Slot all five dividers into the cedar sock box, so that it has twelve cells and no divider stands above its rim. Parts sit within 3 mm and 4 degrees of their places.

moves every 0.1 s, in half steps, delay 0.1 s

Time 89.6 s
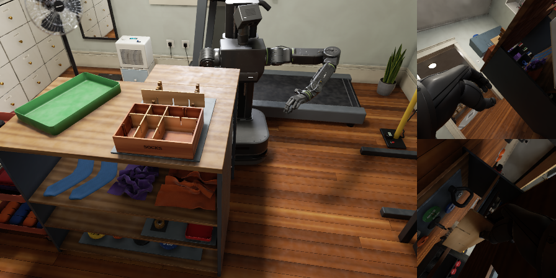C540 R441822602440517422579498438000t513535604i522544605m507546606r491536547l482536542e477766699 L595720563447571454553570547019t513477604i519445606m506445605r492466555l482467550e671687652

Re503460458 L500452502e500452498
Re501460456 L500454502e500452498
Re499462456 L500458502e500456498
Re497466460 L498462502e500460498
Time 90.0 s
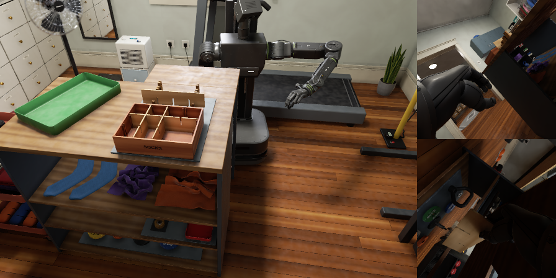C540 R441822602440517422579498439000t513535604i522544605m507546606r491536547l482536542e477761694 L595713563447571454553570547019t513477604i519445606m506445605r492466555l482467550e671680652

Re497470464 L498464502e500464498
Re496474468 L498466502e500468500
R498498502e496476472 L500470502e500472500
Re496480476 L500474500e500478500
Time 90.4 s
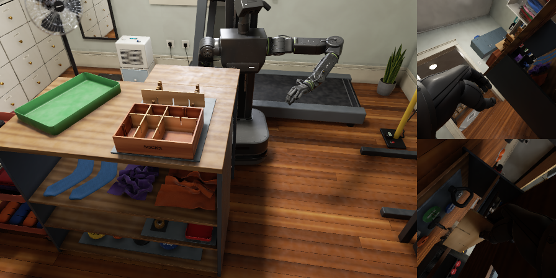C540 R441822602440517422579498439000t513535604i522544605m507546606r491536547l482536542e477754685 L595706563447571454553570547019t513477604i519445606m506445605r492466555l482467550e671673652

Re496482478 L500478500e500482500
R500498500 L500484502e500484500
L500488502
hold
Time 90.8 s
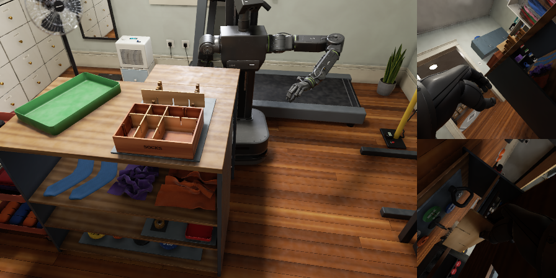C540 R441822602440517422579498438000t513535604i522544605m507546606r491536547l482536542e476752682 L595703562447571454553570547019t513477604i519445606m506445605r492466555l482467550e671670652

L498494502
hold
hold
hold
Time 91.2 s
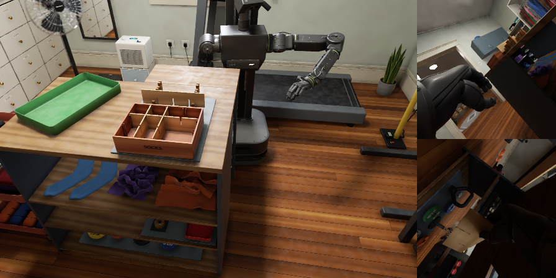C540 R441822602440517422579498438000t513535604i522544605m507546606r491536547l482536542e476752682 L595702563447571454553570547019t513477604i519445606m506445605r492466555l482467550e671670652

R505500512502500498500
R514502529506498494500
R524506552511496489500
R533508571515496485500
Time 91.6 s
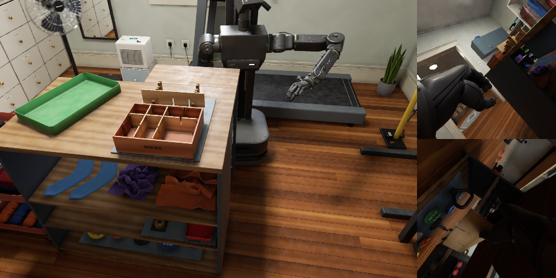C540 R443823606441522422579498439000t513535604i522544605m507546606r491536547l482536542e477751687 L595702562447571454553570547019t513477604i519445606m506445605r492466555l482467550e671670652

R540512585519496483500
R547512596521494482500
R548514602522494480500
R550514604522494480500
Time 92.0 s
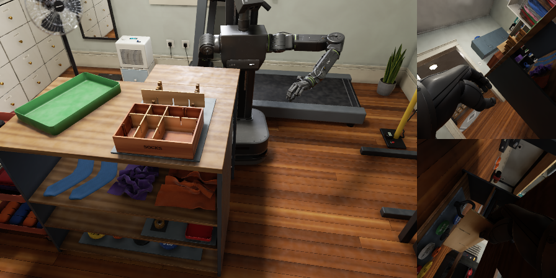C540 R451826621446537424581497441000t513535604i522544605m507546606r491536547l482536542e479747702 L595702563447571454553570547019t513477604i519445606m506445605r492466555l482467550e671670652

R548514604522494480500
R546514602522494480500
R538516603522496480500
R530518603522498480500
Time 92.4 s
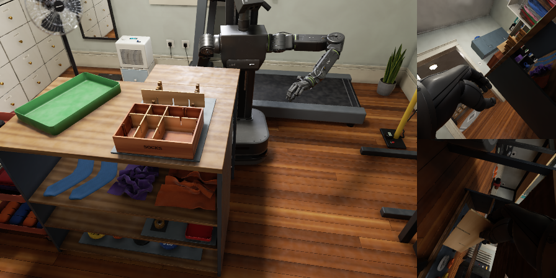C540 R458828637453551428582495443000t513535604i522544605m507546606r491536547l482536542e479743712 L595702563447571454553570547019t513477604i519445606m506445605r492466555l482467550e671670652

R518522604519498481500
R508524601517500483500
R499524596515502485500t503530484i494484492m497483489
R491524588515504489500
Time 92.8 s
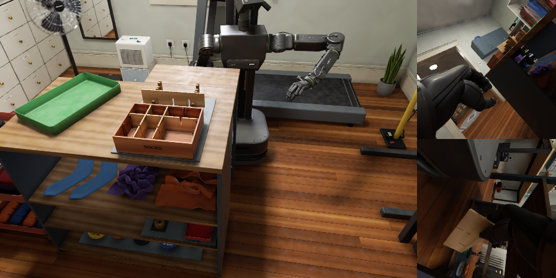C540 R462833657460565435581493442000t513535605i521544605m506546606r491536547l482536542e478737720 L595702563447571454553570547019t513477604i519445606m506445605r492466555l482467550e671670652

R489520571511504491500
R490514551508502495500
R496508530
hold
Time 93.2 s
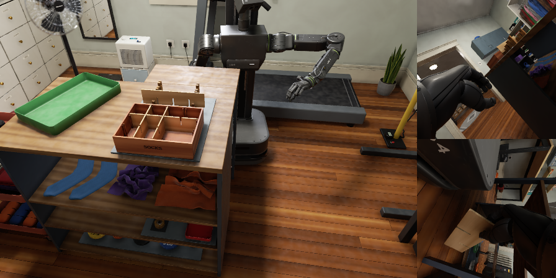C540 R460836667462570440580493440000t513534605i521544605m506545605r491536547l482536542e477736721 L595702563447571454553570547019t513477604i519445606m506445605r492466555l482467550e671670652

R500502504
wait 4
R500498500 L500498500
R500492500e502492498 L500492500e500492500
R500484500e502484498 L500484500e500484500
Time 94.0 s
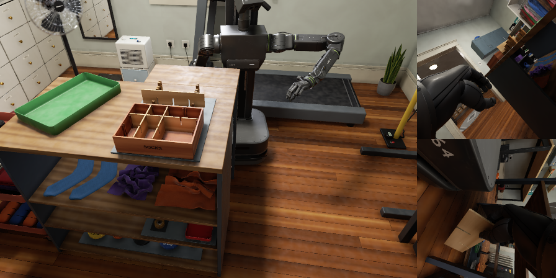C540 R460836667462570440580493440000t513534605i521544605m506545605r491536547l482536542e477736721 L595702563447571454553570547019t513477604i519445606m506445605r492466555l482467550e671669652

R500474500e502474496 L498472502e500474500
R500464500e500466498 L498464502e500464500
R500456500e500456500 L498454502e500454500
R500446500e500448504 L500446500e500448500
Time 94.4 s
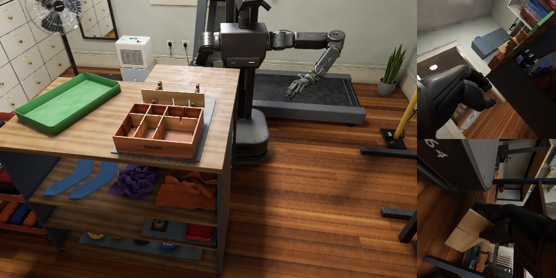C540 R460831667462570440580493440000t513534605i521544605m506545605r491536547l482536542e477730721 L595697563447571454553570547019t513477604i519445606m506445605r492466555l482467550e671664652

R500438500e499440510 L500436500e500442502
R500436500e499438512 L500434500e500442502
R500442502e499442508 L500440502e500444502
R500448502e500450500 L498448502e500450500
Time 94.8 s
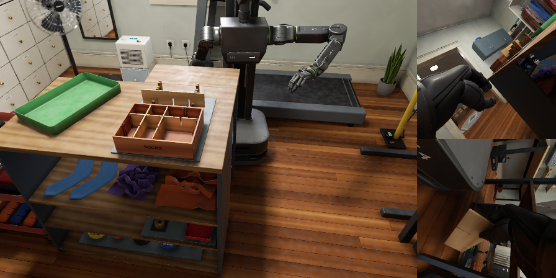C540 R460821667462570440580493440000t513534605i521544605m506545605r491536547l482536542e477720722 L595687563447571454553570547019t513477604i519445606m506445605r492466555l482467550e671654652

R498448500e500448500 L498448500e500448500
R498450500e500450498 L500450500e500450500
R500448500e500448500 L500446500e500448500
R500450500e500450498 L500448502e500448500
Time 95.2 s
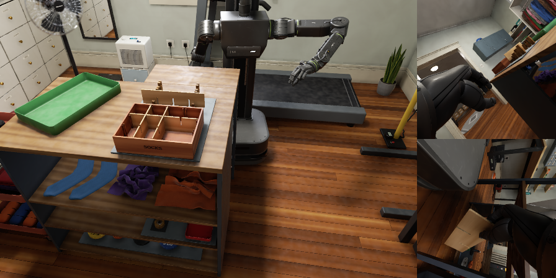C540 R460812667462570440580493440000t513534605i521544605m506545605r491536547l482536542e477711722 L595678563447571454553570547019t513477604i519445606m506445605r492466555l482467550e671645652

R500446500e502448500 L498446502e500448500
R500448500e500448498 L498448502e500448500
R500446502e500446500 L500446500e500446500
R500448500e500448498 L500446500e500446500
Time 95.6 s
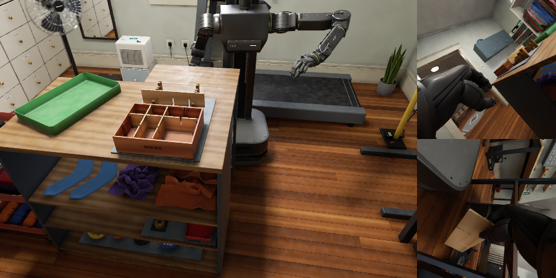C540 R460803667462570440580493440000t513534605i521544605m506545605r491536547l482536542e477702722 L595669563447571454553570547019t513477604i519445606m506445605r492466555l482467550e671636652

R500444500e500446502 L500444500e500446500
R500446500e500446500 L498446502e500446500
R500444502e500446502 L498444502e500446500
R498448500e500448498 L498446502e500446500
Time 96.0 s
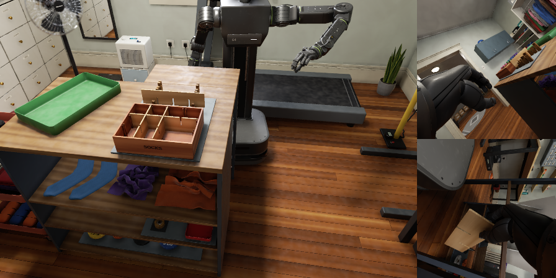C540 R460794667462570440580493440000t513534605i521544605m506545605r491536547l482536542e477693722 L595660563447571454553570547019t513477604i519445606m506445605r492466555l482467550e671627652

R498450500e500450498 L500448500e500448500
R500448500e500450500 L500448500e500448500
R500450500e500450500 L500448500e500450500
R500448502e500448502 L498446500e500450500
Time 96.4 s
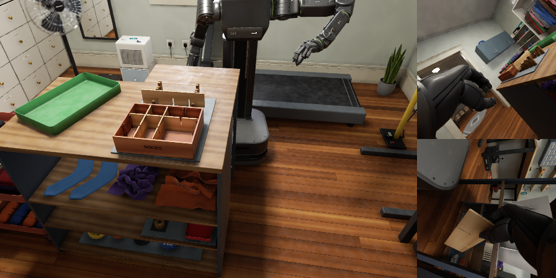C540 R460786667462570440580493440000t513534605i521544605m506545605r491536547l482536542e477686722 L595652563447571454553570547019t513477604i519445606m506445605r492466555l482467550e671620652

R500452500e500452498 L498450502e500452500
R500450500e500450498 L498450502e500450500
R500448500e500448498 L500448502e500448500
R500446502e500446500 L500446500e500446500
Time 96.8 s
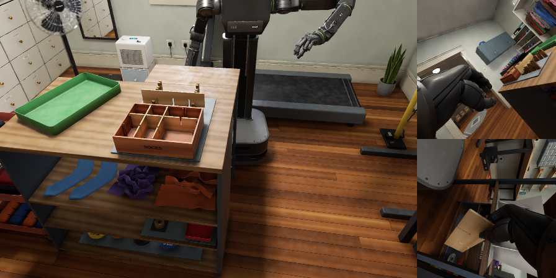C540 R460776667462570440580493440000t513534605i521544605m506545605r491536547l482536542e477675722 L595643563447571454553570547019t513477604i519445606m506445605r492466555l482467550e671610652

R500448502e500448498 L500446500e500446500
R498446500e500446500 L498444500e500446500
R498446500e500446500 L498444502e500446500
R498446500e500446500 L498446502e500446500
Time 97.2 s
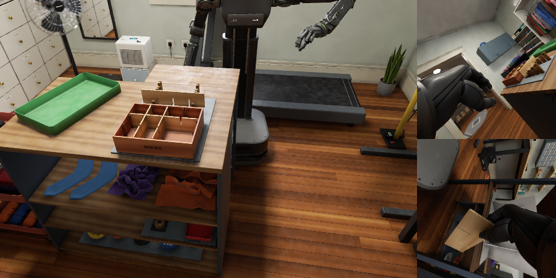C540 R460767667462570440580493440000t513534605i521544605m506545605r491536547l482536542e477666722 L595633562447571454553570547019t513477604i519445606m506445605r492466555l482467550e671600652

R500452500e500452494 L498452502e500450500
R500460500e501458488 L500460500e500454498
R500470500e501468490 L500468500e500464498
R500480500e500478494 L500480500
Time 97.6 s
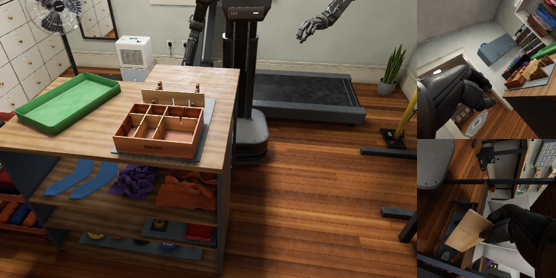C540 R460759667462570440580493440000t513534605i521544605m506545605r491536547l482536542e477659721 L595625563447571454553570547019t513477604i519445606m506445605r492466555l482467550e671592652

R500488500500500498500e500488498 L498488502
hold
hold
hold
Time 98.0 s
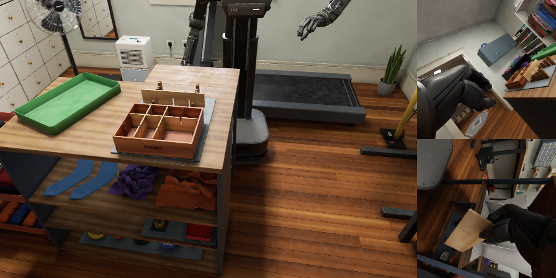C540 R460758667462570440580492440000t513534605i521544605m506545605r491536547l482536542e477657720 L595624563447571454553570547019t513477604i519445606m506445605r492466555l482467550e671591652

R487494507500506502500t502531483
R475486514498512506500
R456476527495520510500
R439466536493528512500
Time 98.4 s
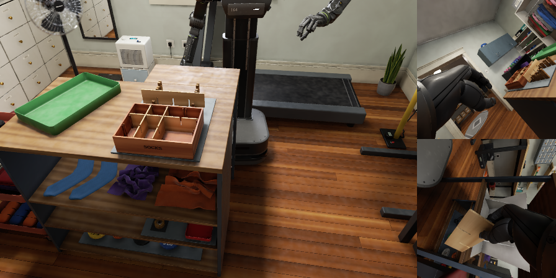C540 R457756669457569442577494436000t513534605i521544605m506545605r491536547l482536542e478656722 L595624563447571454553570547019t513477604i519445606m506445605r492466555l482467550e671591652

R422458544493536516500
R412452550493542517500
R406448551493544519500
R406448553493544519500
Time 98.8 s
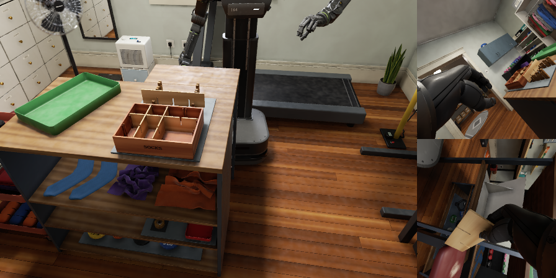C540 R442748677439562451561497421000t513534605i521544605m506545605r491536547l482536542e482653727 L595624563447571454553570547019t513477604i519445606m506445605r492466555l482467550e671591652

R404448553493544519500
R406448553491546519500
R404446549490546521500
R405442543492546521500
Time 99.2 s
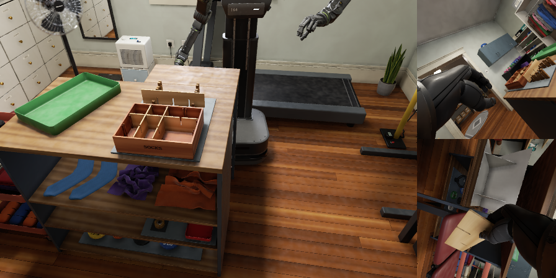C540 R425739686422553466539498408000t513534605i521544605m506545605r491536547l482536542e486651730 L595624563447571454553570547019t513477604i519445606m506445605r492466555l482467550e671591652

R404434529492546521500
R403424515492544521500e517492509
R408412491494540522500e509488513
R414404469497536520500e507488513
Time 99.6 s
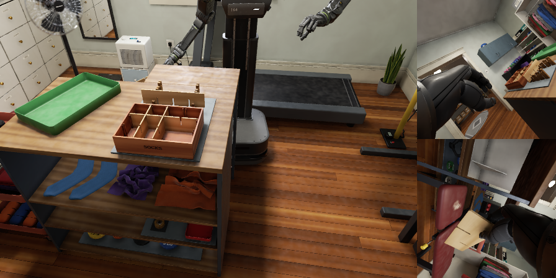C540 R409726690410542486515498401000t513534605i521544605m506545605r491536547l482536542e489650731 L595624563447571454553570547019t513477604i519445606m506445605r492466555l482467550e671591652

R428402444499530518500e512494505
R441400427499526516500e521510492
R454402412499520514500e528526476
R461402405501514512500e531540462
